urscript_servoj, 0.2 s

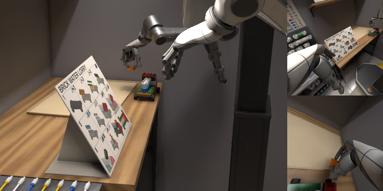R joints -11 48 -24 126 5 -72 63, 451 -389 124, -2 0 -100, 94 -33 -2, 14, tips 16 29 122, 18 70 124, 7 48 68, -11 46 61. L joints -56 20 83 136 117 -103 -27, 30 499 345, -7 -33 -94, -98 19 0, 104, tips 9 10 133, 25 -112 135, 6 -113 135, -11 -113 131. Torso joints 873. Base. Camera -87 1430 578, 24 -92 -30, -97 -26 2
servoj([-0.1963, 0.8402, -0.4159, 2.2051, 0.0830, -1.2496, 1.0921]) # right
rq_move(222) # right
set_thumb([0.016, 0.029, 0.122]) # right
set_index([0.018, 0.070, 0.124]) # right
set_middle([0.007, 0.048, 0.068]) # right
set_ring([-0.011, 0.046, 0.061]) # right
servoj([-0.9849, 0.3426, 1.4534, 2.3652, 2.0463, -1.8061, -0.4694]) # left
rq_move(0) # left
set_thumb([0.009, 0.010, 0.133]) # left
set_index([0.025, -0.112, 0.135]) # left
set_middle([0.006, -0.113, 0.135]) # left
set_ring([-0.011, -0.113, 0.131]) # left
set_torso([0.873])
set_base([0.000, 0.000, 0.0000])

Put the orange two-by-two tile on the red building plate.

servoj([-0.4098, 0.9862, -0.3442, 2.2848, 0.1885, -0.9384, 0.9505]) # right
rq_move(255) # right
set_thumb([0.016, 0.037, 0.120]) # right
set_index([0.019, 0.062, 0.121]) # right
set_middle([0.007, 0.048, 0.069]) # right
set_ring([-0.011, 0.046, 0.060]) # right
servoj([-0.9840, 0.3435, 1.4523, 2.3655, 2.0447, -1.8056, -0.4686]) # left
set_base([0.000, 0.000, 0.0002])
